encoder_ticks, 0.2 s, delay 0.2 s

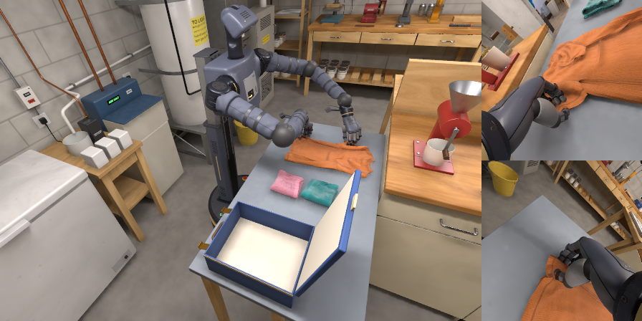R joints 73 12 -105 103 63 -41 9, 354 127 14, 0 -3 -100, 0 100 -3, 15, tips 15 34 123, 21 65 124, 4 65 124, -13 63 122, -28 65 110. L joints 65 45 -85 83 86 -36 -18, 597 165 15, 4 -5 -100, -63 78 -6, 17, tips 15 -33 123, 21 -65 125, 4 -66 124, -13 -63 122, -28 -65 109. Torso joints 691. Base. Camera 637 -1046 854, -39 66 -64, 89 45 -9
2879,2180,853,3220,2770,1578,2152,15,15,34,123,21,65,124,4,65,124,-13,63,122,-28,65,110,2784,2556,1083,2996,3024,1637,1838,17,15,-33,123,21,-65,125,4,-66,124,-13,-63,122,-28,-65,109,691,0,0,2048

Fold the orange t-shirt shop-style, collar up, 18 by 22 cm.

2883,2182,851,3218,2782,1574,2144,11,16,37,123,21,63,124,4,63,125,-13,62,122,-27,63,109,2779,2553,1086,2992,3024,1647,1831,10,15,-37,122,21,-62,125,4,-63,124,-13,-61,122,-28,-63,109,691,0,0,2048
